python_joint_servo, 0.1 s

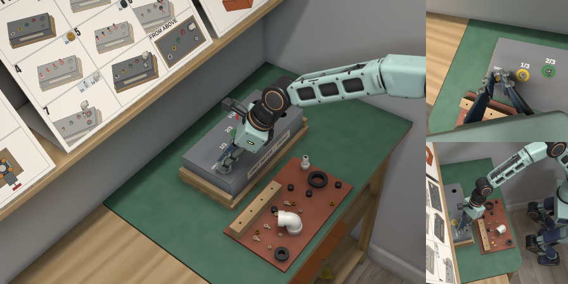R joints -11 32 19 88 4 32 -28, 612 337 921, 34 39 -85, 77 -64 2, 17. Torso joints 229. Base. Camera -160 704 1871, 64 -28 -71, -49 -87 -10
arm.servo_j([-0.199, 0.552, 0.336, 1.539, 0.068, 0.566, -0.488])
arm.gripper.move(0.017)
torso.move(0.229)
base.move(0.000, 0.000, 0.000)

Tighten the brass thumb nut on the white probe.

arm.servo_j([-0.086, 0.603, 0.441, 1.484, 0.147, 0.647, -0.760])
